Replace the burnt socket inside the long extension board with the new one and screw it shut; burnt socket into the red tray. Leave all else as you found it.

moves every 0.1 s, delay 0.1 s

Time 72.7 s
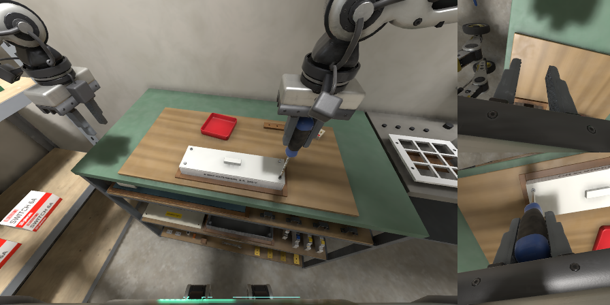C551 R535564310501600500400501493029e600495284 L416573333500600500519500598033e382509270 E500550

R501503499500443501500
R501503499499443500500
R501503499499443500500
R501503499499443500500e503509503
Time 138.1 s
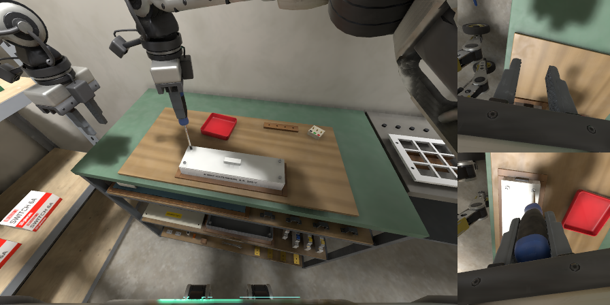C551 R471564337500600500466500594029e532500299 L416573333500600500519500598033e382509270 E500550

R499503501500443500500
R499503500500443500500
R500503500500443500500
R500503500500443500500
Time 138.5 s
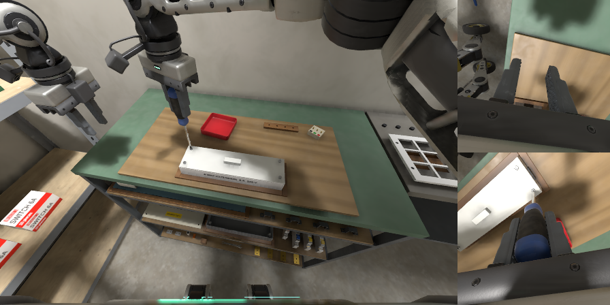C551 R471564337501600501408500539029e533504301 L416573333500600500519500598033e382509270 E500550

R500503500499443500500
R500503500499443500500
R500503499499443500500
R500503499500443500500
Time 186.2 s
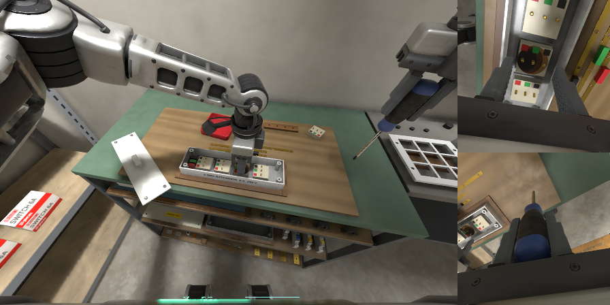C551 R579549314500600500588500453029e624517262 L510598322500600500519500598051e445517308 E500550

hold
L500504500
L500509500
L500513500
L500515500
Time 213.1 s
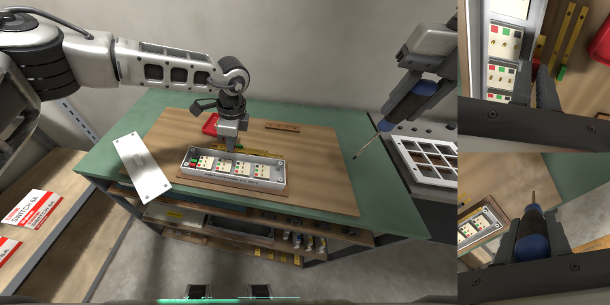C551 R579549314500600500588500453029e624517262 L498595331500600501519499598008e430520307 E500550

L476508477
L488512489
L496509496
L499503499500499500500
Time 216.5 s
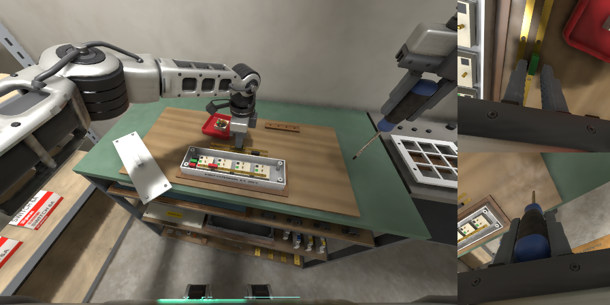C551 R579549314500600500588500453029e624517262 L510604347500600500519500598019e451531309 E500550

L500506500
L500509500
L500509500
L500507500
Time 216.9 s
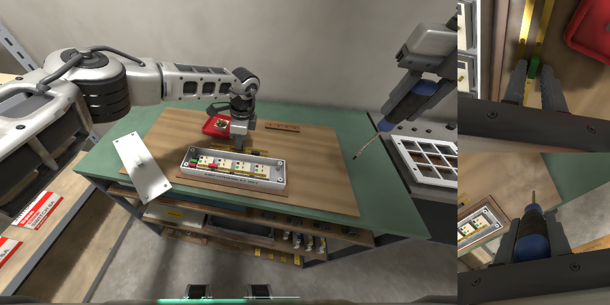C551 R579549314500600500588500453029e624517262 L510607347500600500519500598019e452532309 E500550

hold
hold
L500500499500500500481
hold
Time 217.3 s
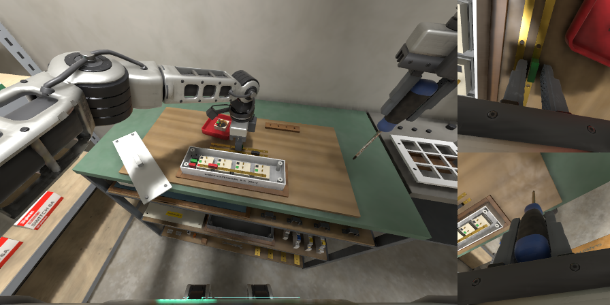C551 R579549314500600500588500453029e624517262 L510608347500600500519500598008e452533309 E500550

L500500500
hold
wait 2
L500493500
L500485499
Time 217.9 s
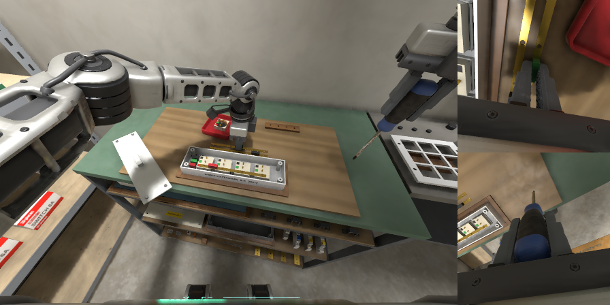C551 R579549314500600500588500453029e624517262 L510607347500600500519500598008e452532309 E500550

L499473496
L497467489
L493476474
L489492459
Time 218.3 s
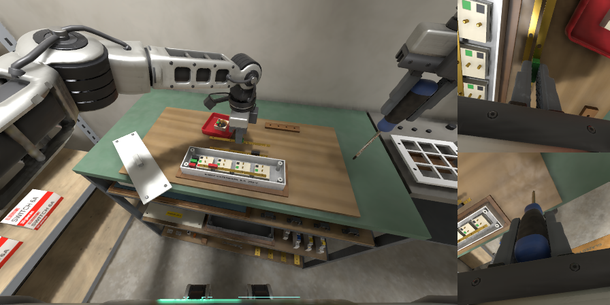C551 R579549314500600500588500453029e624517262 L508596341500600501519499598008e446525309 E500550

L488500454
L489503458
L493508471
L497511487
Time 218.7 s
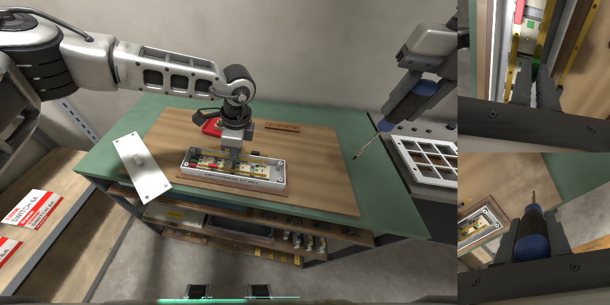C551 R579549314500600500588500453029e624517262 L504597324500600501519499598008e437522309 E500550

L499509496
hold
hold
hold
R500500500 L500503500
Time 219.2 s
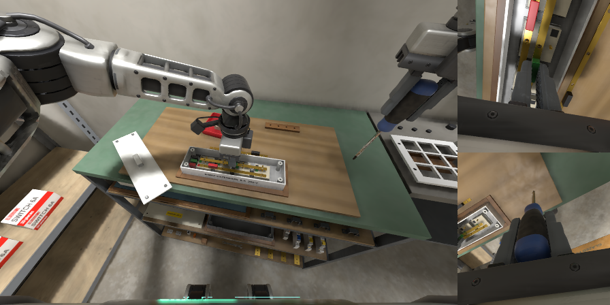C551 R579549314500600500588500453029e624517262 L504599323500600500519500598008e436523309 E500550

L500506500
L500507500
L500506500e501499500
L500505500
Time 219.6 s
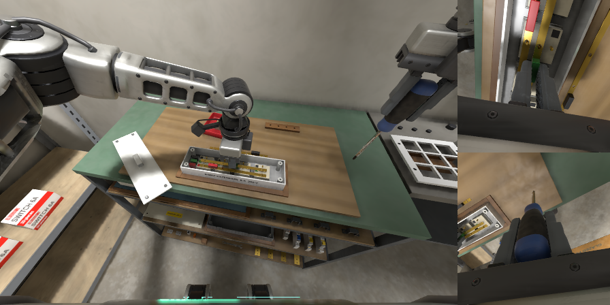C551 R579549314500600500588500453029e624517262 L504602323500600500519500598008e437524309 E500550

hold
hold
hold
L500500500500500500511
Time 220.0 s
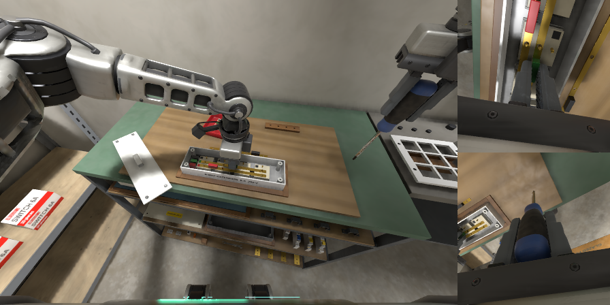C551 R579549314500600500588500453029e624517262 L504603323500600500519500598008e437524309 E500550

hold
hold
hold
L500496500
L500490500
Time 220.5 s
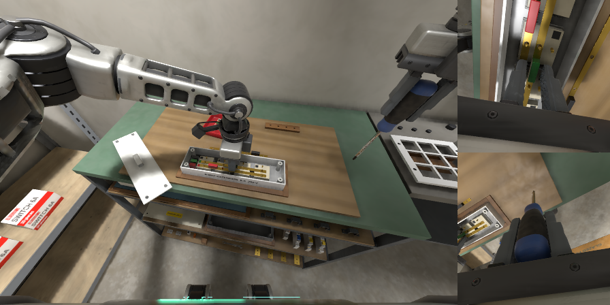C551 R579549314500600500588500453029e624517262 L504602323500600500519500598019e437524309 E500550

L505486504
L514486512
L525490520
L533495527500501500500
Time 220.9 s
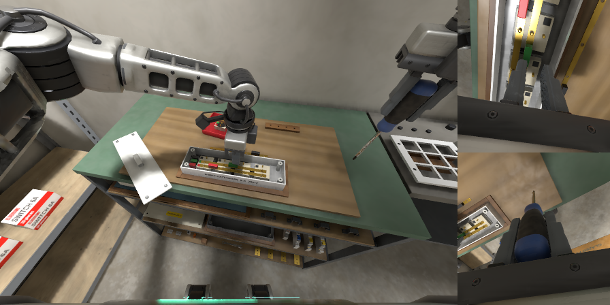C551 R579549314500600500588500453029e624517262 L510597328500600500519500598019e443522309 E500550

L534504528
L530513525
L521517517
L510517508
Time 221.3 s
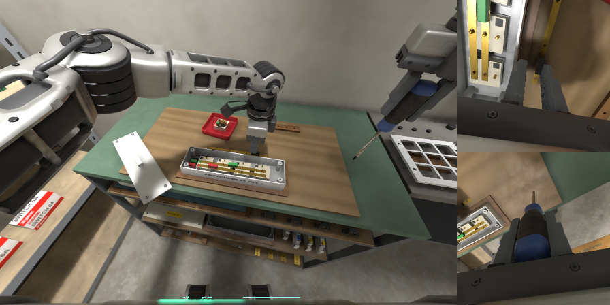C551 R579549314500600500588500453029e624517262 L522601338500600499520501598019e459529308 E500550

L503513503
L500507501
hold
hold
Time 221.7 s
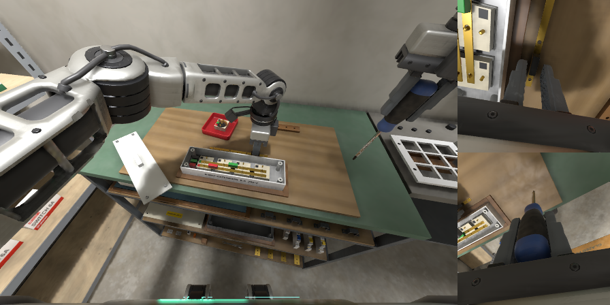C551 R579549314500600500588500453029e624517262 L523604339500600500520500598019e461531308 E500550

hold
L500503500
L501507501
L501509501
L500509500
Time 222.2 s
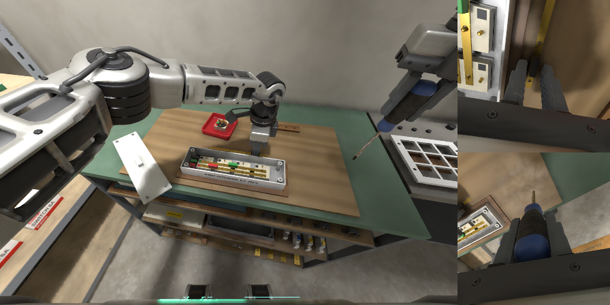C551 R579549314500600500588500453029e624517262 L523606339500600500520500598019e461532307 E500550

hold
L500502500
L500501500500500500481
hold
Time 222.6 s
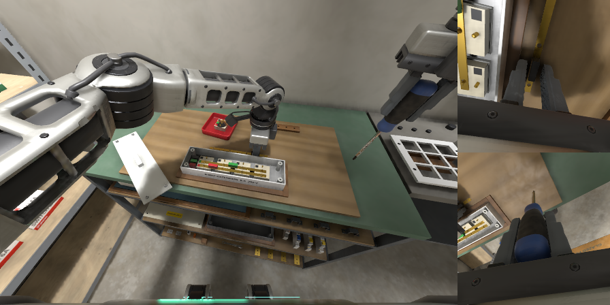C551 R579549314500600500588500453029e624517262 L523608339500600500520500598019e461533307 E500550

hold
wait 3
L500493500
L500485499
L498473494
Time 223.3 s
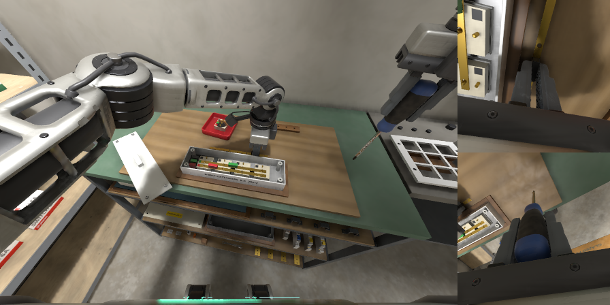C551 R579549314500600500588500453029e624517262 L523606339500600500520500598008e461531307 E500550

L496467486
L492477472
L489494462
L491506470499499500500
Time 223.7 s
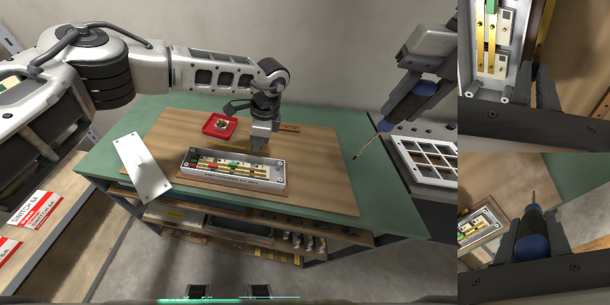C551 R579549314500600500588500453029e624517262 L521596330500600501520499598008e453523309 E500550

L495510485
L499509495
hold
hold
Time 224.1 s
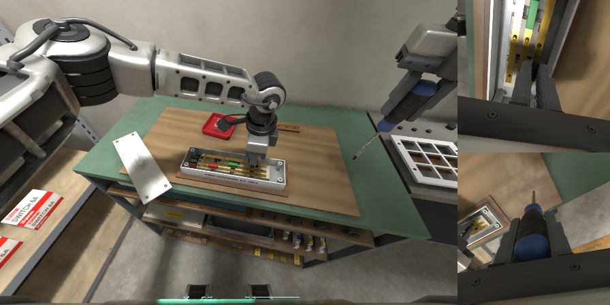C551 R579549314500600500588500453029e624517262 L519599324500600500519500598008e451524309 E500550

hold
L500503499
L501506499
L501508500
L500507500
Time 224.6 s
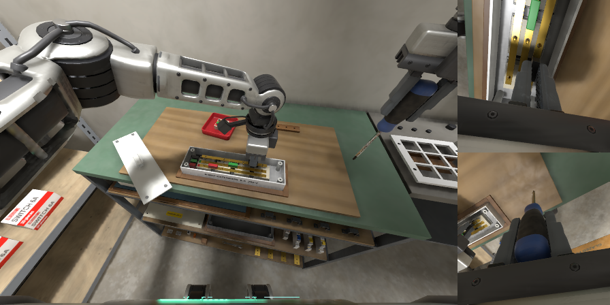C551 R579549314500600500588500453029e624517262 L519600324500600500519500598008e452526309 E500550

L500505500
hold
L500500500
hold
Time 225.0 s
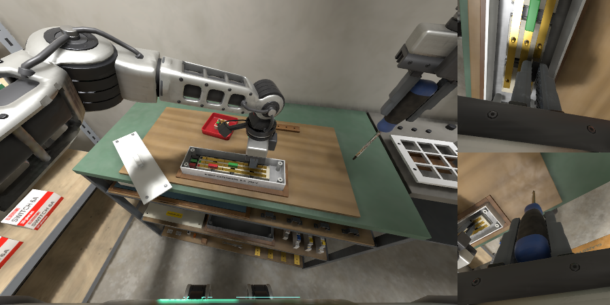C551 R579549314500600500588500453029e624517262 L519602324500600500519500598008e452526309 E500550

L500500500500500500511
hold
L500499500
L500492500
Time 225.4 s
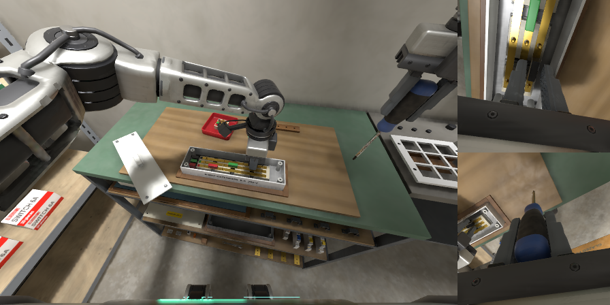C551 R579549314500600500588500453029e624517262 L519602324500600500519500598019e452526309 E500550

L497486500500501500500
L483486501500504500500
L466490503500507500503
L454494504500510500500
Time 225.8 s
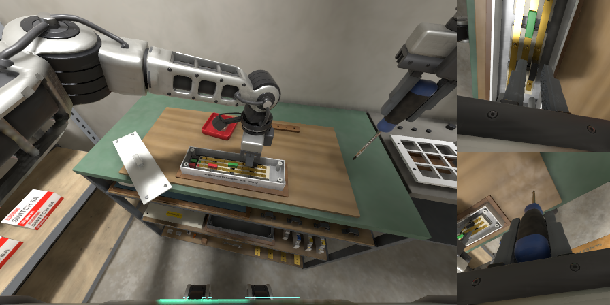C551 R579549314500600500588500453029e624517262 L512597325500600500525500597022e444522309 E500550

L448498504500512500500
L447500504500512500500
L447500504500512500504
L446501504500512500500
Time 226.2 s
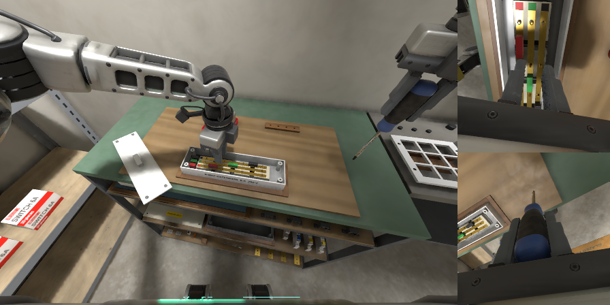C551 R579549314500600500588500453029e624517262 L489596326501600500542500591026e423521306 E500550

L446501505500512501500e457496482
L447500505500512501500e460497480
L447499504500512501503e461497477
L446500504500512500500
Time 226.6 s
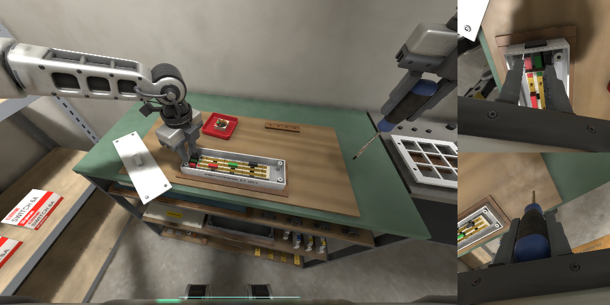C551 R579549314500600500588500453029e624517262 L466596329500600501557499582029e404520297 E500550

L447501504500512500500
L447500505500512501500
L447500505500512501504
L448501505500511500500
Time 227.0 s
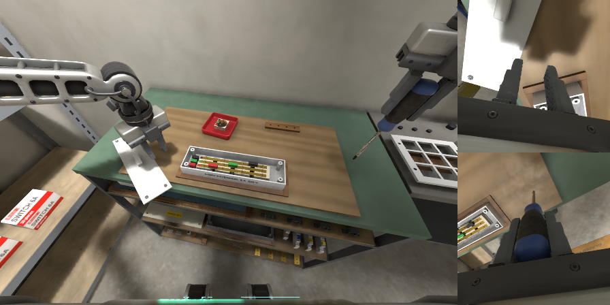C551 R579549314500600500588500453029e624517262 L443596331500600501571499570033e390521285 E500550

L452503504500511500500
L468508502500508501500
L484511501e497501496
L495508501
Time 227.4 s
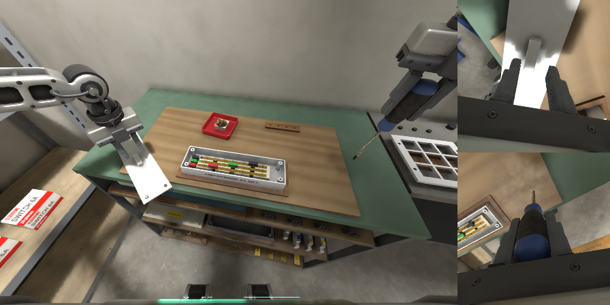C551 R579549314500600500588500453029e624517262 L428599332500600500578500562033e384523278 E500550

L499502501500500500500
hold
hold
L501507500
L501515501
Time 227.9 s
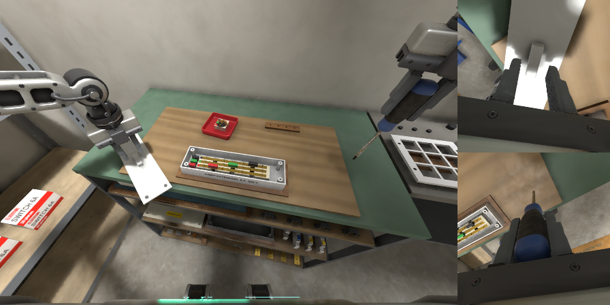C551 R579549314500600500588500453029e624517262 L428600332500600500578500562033e385523279 E500550

L500518501
L500516500
L500510500
hold
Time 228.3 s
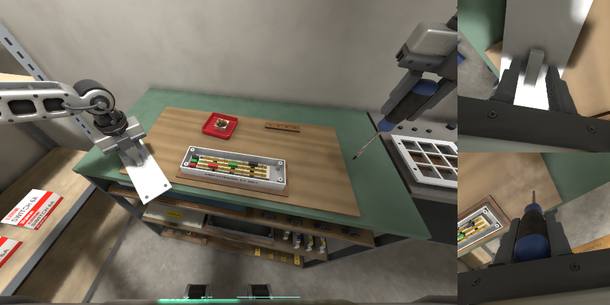C551 R579549314500600500588500453029e624517262 L428607332500600500578500562033e386526280 E500550

hold
L500499500500500500467
hold
L500500500
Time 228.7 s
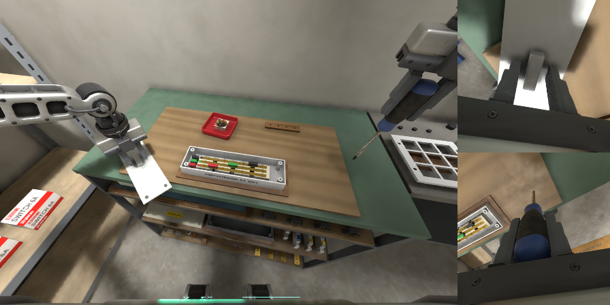C551 R579549314500600500588500453029e624517262 L428607332500600500578500562017e386526280 E500550

hold
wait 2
L500492500
L500484500
L500474500
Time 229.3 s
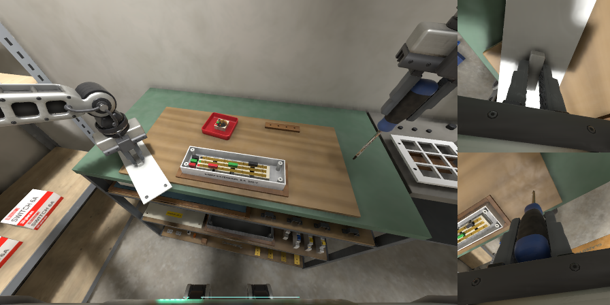C551 R579549314500600500588500453029e624517262 L428605332500600500578500562015e385525279 E500550

L502469499500499500500
L511472499500497500500
L523479498500494500500
L537488496500491500500e515489517
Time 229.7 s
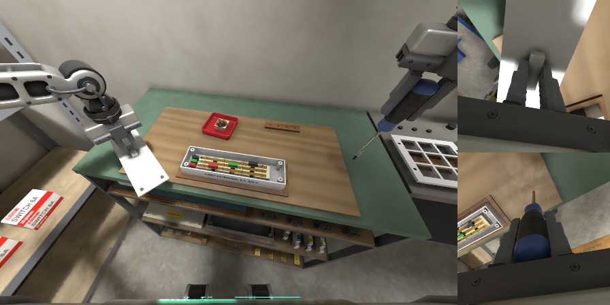C551 R579549314500600500588500453029e624517262 L431594332500600500576500565015e386521280 E500550

L548496495500488500500
L553500494500487500500
L554500494500487500500
L554500494500487499500
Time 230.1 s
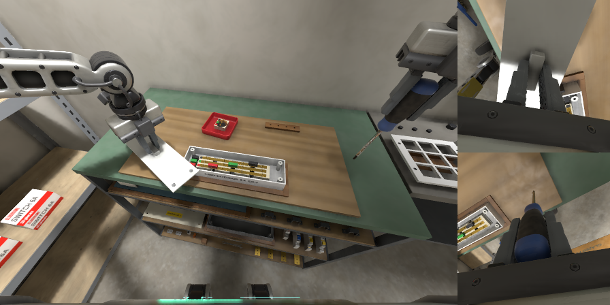C551 R579549314500600500588500453029e624517262 L452592329499600501564500577015e397518291 E500550

L554500494500486499500
L553500494500486500500
L553499494500486500500e542497523
L553499494500486499500e543498520
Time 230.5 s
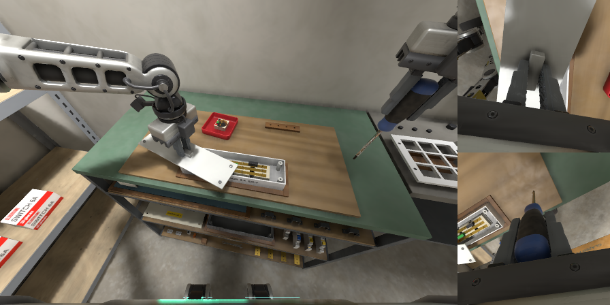C551 R579549314500600500588500453029e624517262 L475592327499600500547500588015e413517301 E500550

L553500494500487499500e545499517
L552500494500487500500
L548501495500488500500
L532506496500492499500
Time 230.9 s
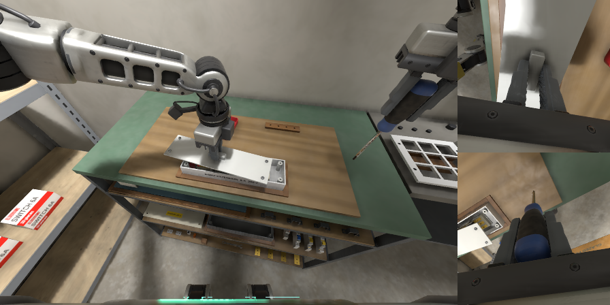C551 R579549314500600500588500453029e624517262 L498592324499600500528500596015e433517307 E500550

L516510498500496499500
L505507500
hold
hold
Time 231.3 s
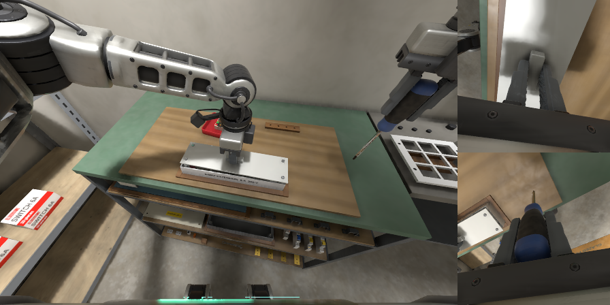C551 R579549314500600500588500453029e624517262 L505595323500600500523500597015e437519308 E500550

hold
L499500500500499500500
hold
L499501500500499500500
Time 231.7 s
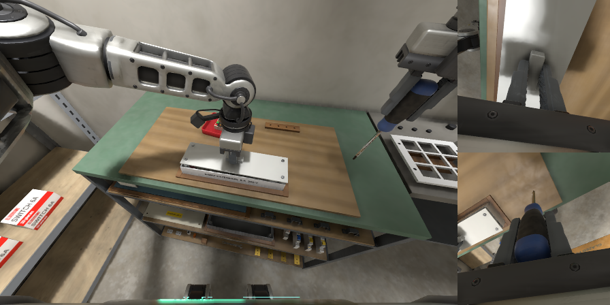C551 R579549314500600500588500453029e624517262 L504595323500600500522500598015e437519308 E500550

L499501500500498500500
L498500499
L499500499500499500500
hold
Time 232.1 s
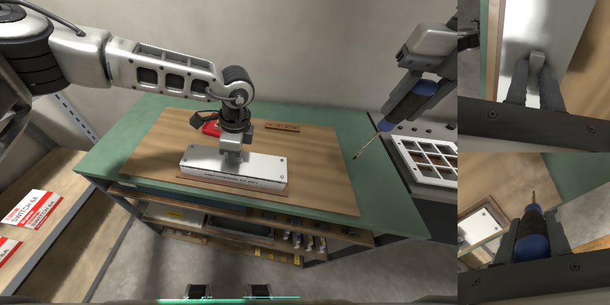C551 R579549314500600500588500453029e624517262 L504595323500600500520500598015e436519308 E500550

L500501500
L500502500
L500503500
hold
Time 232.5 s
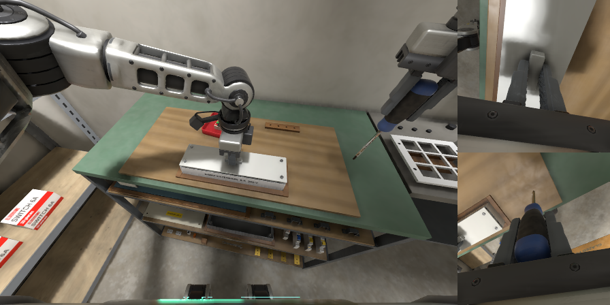C551 R579549314500600500588500453029e624517262 L504596323500600500520500598015e436520308 E500550

hold
L500499500
hold
hold
L500499500
L500498500
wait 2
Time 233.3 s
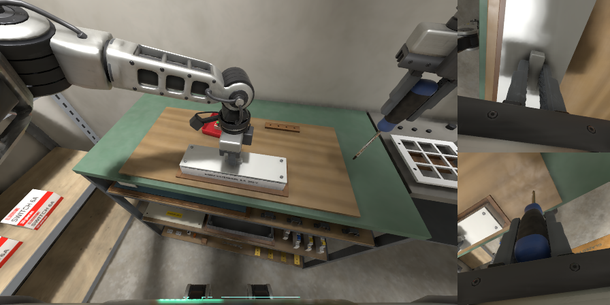C551 R579549314500600500588500453029e624517262 L504596323500600500520500598015e436520308 E500550

hold
L500499500
hold
L500501500
L500502500
L500502500
hold
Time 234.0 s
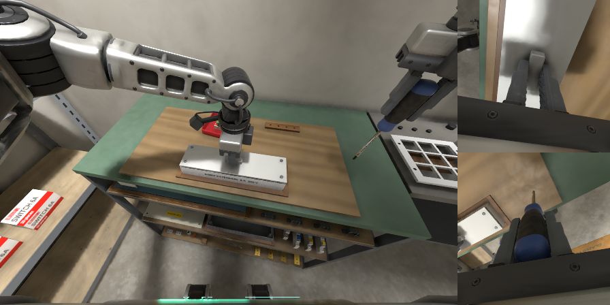C551 R579549314500600500588500453029e624517262 L504596323500600500520500598015e436520308 E500550

hold
L500499500
L500498500
hold
hold
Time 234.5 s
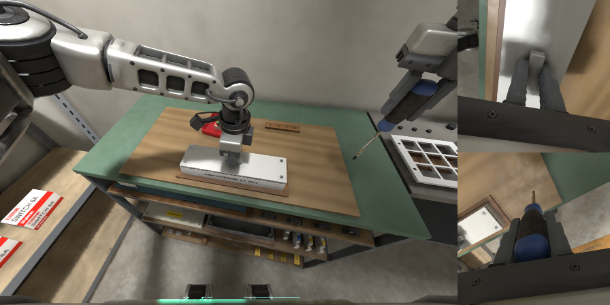C551 R579549314500600500588500453029e624517262 L504596323500600500520500598015e436520308 E500550

hold
hold
L500501500
hold
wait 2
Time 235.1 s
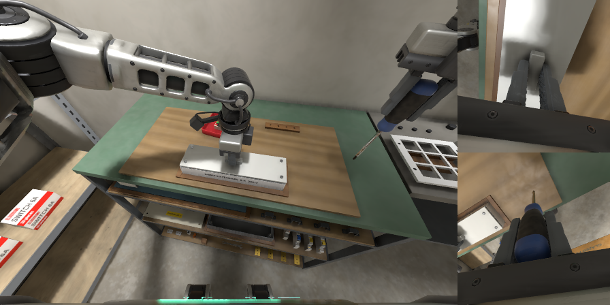C551 R579549314500600500588500453029e624517262 L504596323500600500520500598015e436520308 E500550

hold
L500501500
hold
L499502500
L500502499
L500502500
